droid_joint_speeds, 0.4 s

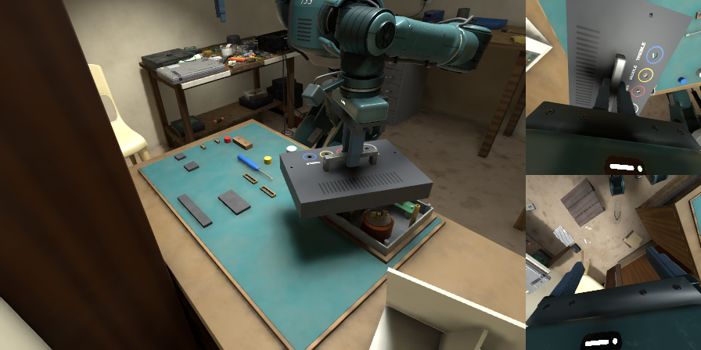R joints 139 52 -109 113 -55 97 -121, 357 -215 307, 0 0 -100, 0 100 0, 110. L joints 97 107 -82 90 -92 104 -21, 252 637 173, 1 1 -100, -7 -100 -1, 13. Torso joints 357. Base. Camera 501 1058 477, -16 -80 -58, -97 24 -6

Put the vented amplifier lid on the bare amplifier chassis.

[0.00, 0.00, 0.00, 0.00, 0.00, 0.00, 0.00, 0.00, -0.24, 0.22, 0.18, 0.24, 0.12, -0.05, -1.24, 1.00, 0.001, 0.000, 0.000, 0.000]
